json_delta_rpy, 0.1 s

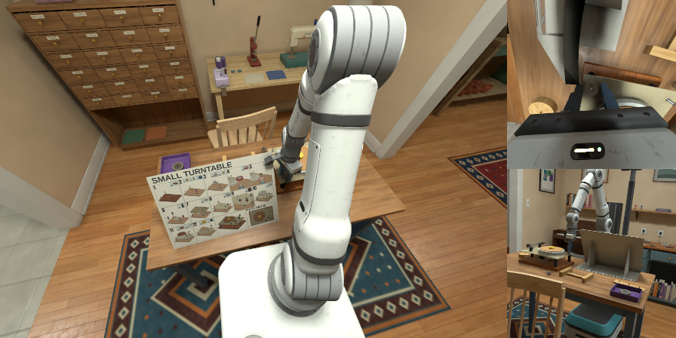R 437 -80 904, 1 0 -100, 94 33 0, 35. Base. Head -11 51. Camera -2 136 1546, 61 -11 -78, -18 -98 0

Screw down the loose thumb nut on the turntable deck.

{"arm": {"position": {"x": 0.0, "y": 0.1, "z": 0.0}, "rotation": {"roll": -0.5, "pitch": 0.0, "yaw": 10.8}, "grip": 0.15}}
